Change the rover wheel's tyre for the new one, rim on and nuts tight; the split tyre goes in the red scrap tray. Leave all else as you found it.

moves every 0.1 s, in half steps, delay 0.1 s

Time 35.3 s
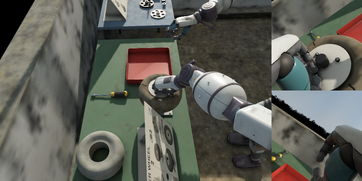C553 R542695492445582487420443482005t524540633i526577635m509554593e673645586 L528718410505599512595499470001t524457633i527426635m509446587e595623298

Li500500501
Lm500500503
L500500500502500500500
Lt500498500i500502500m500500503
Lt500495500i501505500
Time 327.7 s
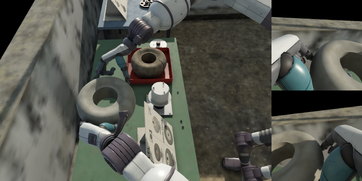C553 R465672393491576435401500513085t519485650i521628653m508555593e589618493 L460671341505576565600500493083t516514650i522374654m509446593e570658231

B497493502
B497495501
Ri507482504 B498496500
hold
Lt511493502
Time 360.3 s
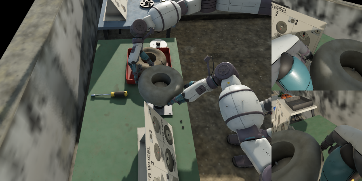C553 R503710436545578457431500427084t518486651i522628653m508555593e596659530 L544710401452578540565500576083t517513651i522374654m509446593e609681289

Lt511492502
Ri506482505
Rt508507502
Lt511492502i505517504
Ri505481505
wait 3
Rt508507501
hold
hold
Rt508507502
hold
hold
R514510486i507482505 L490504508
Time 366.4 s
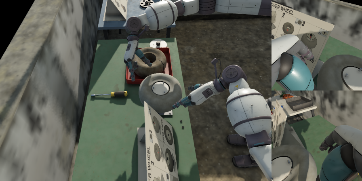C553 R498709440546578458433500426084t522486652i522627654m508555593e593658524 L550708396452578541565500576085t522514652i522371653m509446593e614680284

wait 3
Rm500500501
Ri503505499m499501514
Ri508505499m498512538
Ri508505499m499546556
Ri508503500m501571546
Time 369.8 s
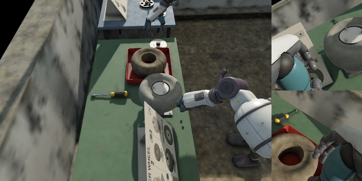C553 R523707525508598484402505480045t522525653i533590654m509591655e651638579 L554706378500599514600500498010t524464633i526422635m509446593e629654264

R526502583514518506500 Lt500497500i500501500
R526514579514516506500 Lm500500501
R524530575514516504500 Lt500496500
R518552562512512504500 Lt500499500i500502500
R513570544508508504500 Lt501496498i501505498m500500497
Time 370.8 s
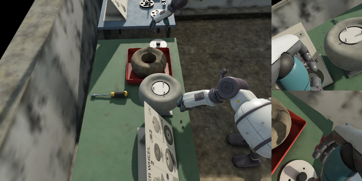C553 R532731555500600500400500502047t521524653i533592654m509592655e664643584 L554705378500599514600500498004t524460632i527425635m509446592e629653264

R502532500
R500516500
R500506500
hold
hold
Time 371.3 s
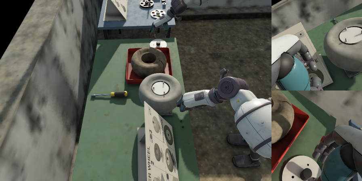C553 R532738555500600500400500502047t521524653i533592654m509592655e663645583 L554705378500599514600500498006t524460633i527423635m508446593e629653264

R500512500500498500500t500501500i500499500m500497499
R498526500500496500500t500500501i500500501m500499499
R498540500500494500500t500508500i500497500m500496499
R496546502500494500500t500501500i500499500m500499500e484506494
R498546502t500501500i500498500m500500501
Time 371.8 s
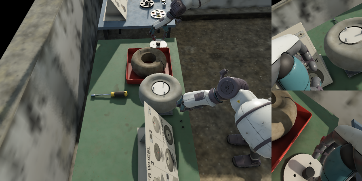C553 R531742555500600500400500500046t521525653i533592655m509590654e661646583 L554705378500599514600500498006t524460633i527423635m508446593e629653264

R500538500t501510498i500494499m500495499
R500530500t500501500i500499500m500499500
R502522500t500504499i500498499m500497499
R500510500t499495501i500501501m500502501
R500504500
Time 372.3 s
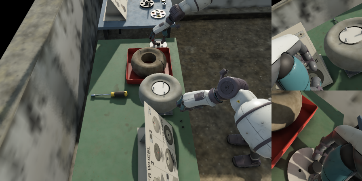C553 R531753555500600500400500498035t522531653i533588654m509587654e658648582 L554705378500599514600500498006t524460633i527423635m508446593e629654264

hold
hold
Rt500502500i500497500m500498500
Rt500506500i500493500m500495500
Rm500495500
Rt500505500i500493500m500495500
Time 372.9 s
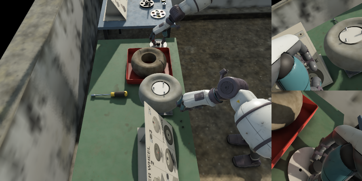C553 R531754555500600500400500498032t521532653i534583655m509585655e658649581 L554705378500599514600500498006t524460633i527423635m508446593e629654264

Rt500504500i500493500m500495500
Rt500504500i500498499m500495500
Rt500499500m500494500
Rt500499500m500494500
Rt501507498i499494499m500497498
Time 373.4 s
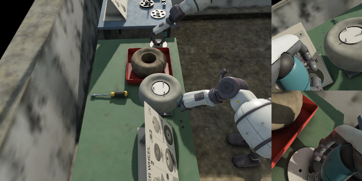C553 R531754555500600500400500498024t521535654i534579655m509578655e658649581 L554705378500599514600500498006t524460633i527423635m508446593e629654264

Rt502520494i499489497m500494496
Rt502522494i499489498m500493496
Rt502523493i499489497m500492497
Rt502524493i498488497m499491497
Ri498487496m499491496
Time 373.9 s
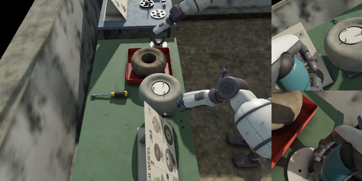C553 R531754555500600500400500498020t522537653i534577655m509577654e658649582 L554705378500599514600500498006t524460633i527423635m508446593e629654264

Rt502525492
R500498500t503525492m500491496 L500504500
R500484500t503526491i497486495 L500520500
R500466500m500490496 L500538500
R498442498t503528491i497485495 L502554500
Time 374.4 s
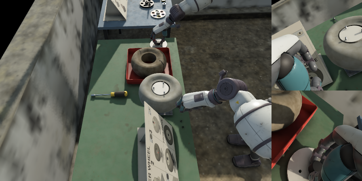C553 R531752555500600500400500498019t521537653i535577655m509577654e658648582 L554708378500599514600500498006t524460633i527423635m508446593e629655264

R498422500500502500500t504530489i497483494m499489495 L502566500
R498402500t504531489m499488495e522470509 L502572500e504526504
R500392498500502498500i496482494e522468507 L502574500e504524502
R500382498500504498500e522472507 L502574500e504528504
R500382494e518476506 L502574500e504532506
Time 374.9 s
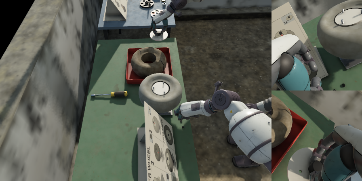C553 R531728555500600500400500500018t521538653i534577655m508576654e664642584 L554727378501599514600500498006t524460633i527423635m508446593e630661265

R497386472500502500500e508478502 L500574498e502530506
R495402446e494480498 L500572498e502530506
R494432414e476484493 L502566500e502528506
R493462392e460488487 L500554498
R493488382e450492483 L500544500
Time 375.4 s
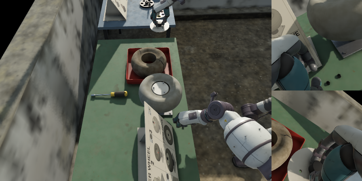C553 R530703541499600500400499501019t521538653i534578655m508576654e665637584 L554746378501599514600500498006t524460633i527423635m508446593e630669266

R493496380e443492480 L500530500
R495500380e441494478 L502516500
R495498378498500500500e437494474
R497500380e431494468
R495498380e429490464
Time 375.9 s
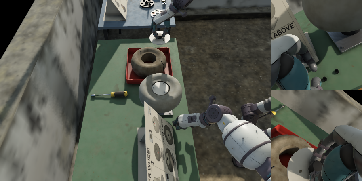C553 R528702508500600500400500502019t521538653i534578655m508576654e649635578 L554751378500599514600500498006t524460633i527423635m508446593e630672267

R495500380
R493498380
R495500380i497481493e423496450 L500502500
R495498382e422490444
R495496382e420490434
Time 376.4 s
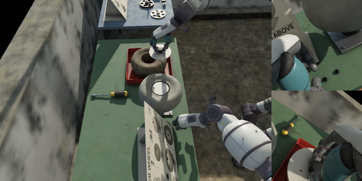C553 R527703475500600500400500502018t521538653i534578655m508576654e629634567 L554752378500599514600500498006t524460633i527423635m508446593e630673267

R493496380500500500500e420492428
R495502380e422500424
R495502382e428502424
R495496386e432496418
R495496392e438496418
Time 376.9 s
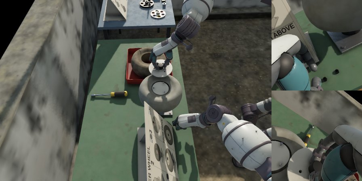C553 R525702442500600500400500502018t521538653i535577655m508576654e607632547 L554752378500599514600500498006t524460633i527423635m508446593e630673267

R495496404e448498425
R498502418e458504437
R496512438t505531489i496480493e469508449
R499522458
R499522480
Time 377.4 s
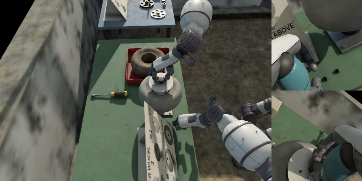C553 R524704420500600500400500502018t521538653i534577655m508576654e594633529 L554751378500599514600500498006t524460633i527423635m508446593e630673267

R502522494
R500510500
hold
hold
hold
R502500500500504502500t506530489i496480492m500489496
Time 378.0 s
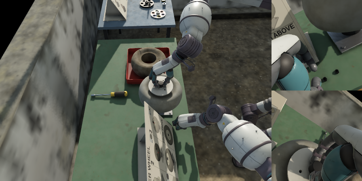C553 R524708418500600500400500502018t521538653i534577655m508576654e592635526 L554751378500599514600500498006t524460633i527423635m508446593e630672267

R502500500500510504500
R502502498500512502500
R500504498
R500506500
R500506502
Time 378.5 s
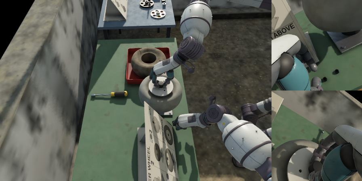C553 R524708418498600500400498508019t521538653i533578655m508576654e592636525 L554751378500599514600500498006t524460633i527423635m508446593e630672267

R500506500
R500508500
R500510500
R502508500e500498500
R502506500
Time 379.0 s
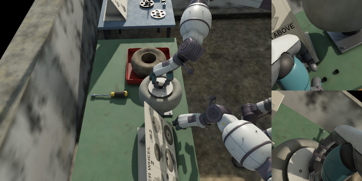C553 R524711418498600500400498508019t521538653i533578655m508576654e591638525 L554752378500599514600500498006t524460633i527423635m508446593e630672267

R502506500
R502510500
R500510500
R500498500
hold
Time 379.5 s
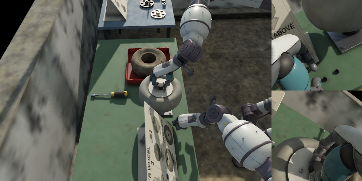C553 R524712418498600500400498508019t521538653i533577655m508576654e591638524 L554751378500599514600500498006t524460633i527423635m508446593e630672267

hold
hold
hold
hold
R502500502t504523492i498484494m500492497 L500510504500508500500t500498500i500501500
Rt501508498i499495498m500497499 L498518510500516500500
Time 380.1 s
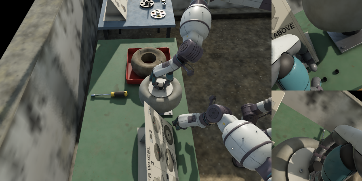C553 R524712418498600500400498508019t521538653i533577655m508576654e591638524 L554751378500599514600500498006t524460633i527423635m508446593e630672267

Rt500499500i499500500m500501500 L498526512500516500500t500495499i500504499m500500497
R500500500i499501500 L498528510500514500500t499500500i500501500m501500500
Rt500499500m500501500 L500524506t500497499i500503499m500500499
R500498500i500501500m500501500 L500516502502504500500t500501501i500500501m500500502
R500490500t500498500i500502500m500503500 L502508500
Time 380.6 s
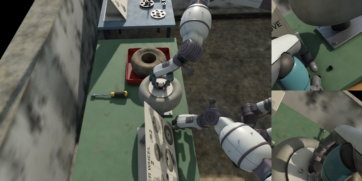C553 R524712418498600500400498508023t521535653i534580655m508578654e591638525 L554758381502599513599500486001t524457633i527425635m509446592e629674269

R500478500t500494500i500506500m500507500 L502502500500500500500t500502501i500499501m500500501
R502460502t501490500i500509500m501510500 L500500500
R504446508500498502500t501489500i500511500m501511500e508470514
R509444532500496508500t501490500i500510500m501511500e523468539
R518450560500494514500t500490500i500510500m500511500e542474569
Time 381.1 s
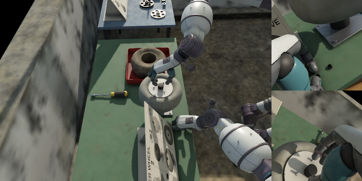C553 R524704419497600500400497507042t521526653i534589655m508588654e592634526 L554759380502599514599500485003t524459633i527425636m509446593e630675269

R526470591499490520500m500508500e565492596
R533488611497488524500e587510618
R535498619497486524500e605522625
R535500619497486526500e617526619
R535500617499486526500e627526611
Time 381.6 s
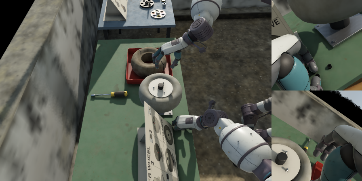C553 R531696443478598497402478498062t521517653i534599655m509599655e612633553 L554759381502599514599500485003t524459633i527425636m509446593e630675269

R535504615499486524500e637530602
R531498609497486524500e638524586
R529502601497488522500e632522570
R524504587499490520500e618518555
R520504575498492516500e601516539
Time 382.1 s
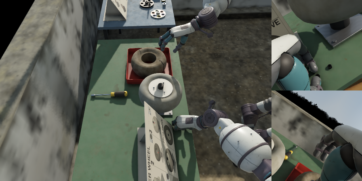C553 R539695473456590492411456487062t521517653i534599655m509600655e648640578 L554759381502599514599500485003t524459633i527425636m509446593e630675268

R516502562498492514500e585506530
R513502552498494512500e569506520
R509500540498496508500
R507502530498496504500
R502502516
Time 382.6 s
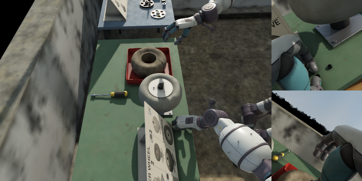C553 R543695488446584488418445482062t521517653i534599655m509600655e670642585 L554759380502599514599500485003t524459633i527425636m509446593e630675268

R500502504500500502500
hold
hold
hold
L500502500
L500504500
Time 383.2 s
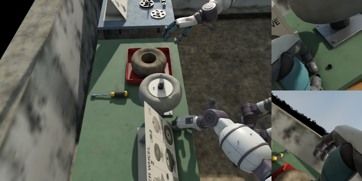C553 R543696491445582487420443481062t521517653i534599655m509600655e672643586 L554759380502599514599500485003t524459633i527425636m509446593e630675269

L500504500
L500504500
L500504500
L500504500
L500504500
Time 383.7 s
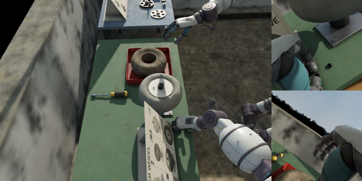C553 R543696491445582487420443481062t521517653i534599655m509600655e672643586 L554760380502599514599500485003t524459633i527425636m509446593e630675269

L500504500
L500500500
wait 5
Ri500502500m500499500
Rt500494501i498508501m499487495
Rt500483501i494519501m498469479
Rt500476500i492521500m499460456
